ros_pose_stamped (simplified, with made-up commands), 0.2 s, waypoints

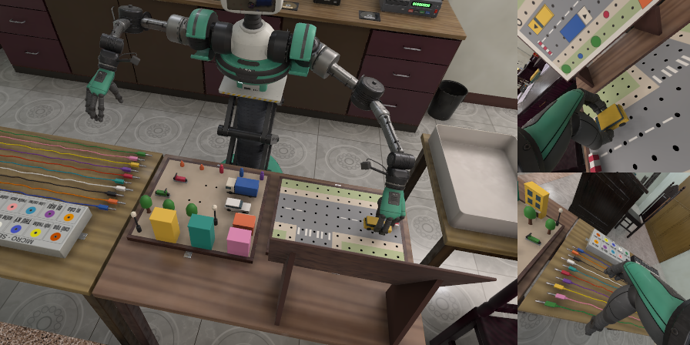R 460 -422 1024, 1 0 -100, 98 -17 1, 96, tips 15 -12 123, 21 106 124, 4 106 125, -13 107 122, -28 104 102. L 612 564 874, 1 -1 -100, -100 -3 -1, 30, tips 14 -24 124, 23 -69 125, 6 -69 126, -10 -43 56, -22 -42 51. Base. Camera 1331 264 1790, -67 -10 -73, -21 98 5
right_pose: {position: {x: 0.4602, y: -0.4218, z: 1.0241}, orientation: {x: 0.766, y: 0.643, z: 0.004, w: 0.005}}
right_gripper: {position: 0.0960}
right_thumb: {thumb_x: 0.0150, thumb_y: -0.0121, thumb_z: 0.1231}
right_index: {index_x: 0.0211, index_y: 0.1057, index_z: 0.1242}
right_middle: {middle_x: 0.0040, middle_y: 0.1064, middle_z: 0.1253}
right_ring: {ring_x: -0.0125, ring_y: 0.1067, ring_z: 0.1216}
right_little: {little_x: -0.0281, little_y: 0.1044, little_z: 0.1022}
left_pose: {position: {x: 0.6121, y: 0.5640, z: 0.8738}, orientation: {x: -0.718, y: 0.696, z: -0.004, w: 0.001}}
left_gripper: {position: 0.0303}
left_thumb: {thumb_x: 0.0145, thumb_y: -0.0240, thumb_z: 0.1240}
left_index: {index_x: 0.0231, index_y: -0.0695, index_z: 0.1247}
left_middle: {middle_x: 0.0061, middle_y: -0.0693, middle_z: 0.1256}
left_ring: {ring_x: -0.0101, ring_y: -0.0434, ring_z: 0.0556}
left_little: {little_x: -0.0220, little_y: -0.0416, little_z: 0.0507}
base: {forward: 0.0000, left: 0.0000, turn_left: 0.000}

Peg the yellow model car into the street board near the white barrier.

right_pose: {position: {x: 0.4600, y: -0.4221, z: 1.0236}, orientation: {x: 0.766, y: 0.643, z: 0.003, w: 0.005}}
right_thumb: {thumb_x: 0.0149, thumb_y: -0.0120, thumb_z: 0.1231}
right_index: {index_x: 0.0211, index_y: 0.1056, index_z: 0.1243}
right_ring: {ring_x: -0.0126, ring_y: 0.1067, ring_z: 0.1216}
right_little: {little_x: -0.0282, little_y: 0.1043, little_z: 0.1022}
left_pose: {position: {x: 0.6118, y: 0.5783, z: 0.8643}, orientation: {x: -0.718, y: 0.696, z: 0.000, w: 0.003}}
left_gripper: {position: 0.0154}
left_thumb: {thumb_x: 0.0150, thumb_y: -0.0401, thumb_z: 0.1200}
left_index: {index_x: 0.0226, index_y: -0.0625, index_z: 0.1230}
left_middle: {middle_x: 0.0057, middle_y: -0.0603, middle_z: 0.1230}
left_ring: {ring_x: -0.0102, ring_y: -0.0437, ring_z: 0.0554}
left_little: {little_x: -0.0214, little_y: -0.0412, little_z: 0.0511}
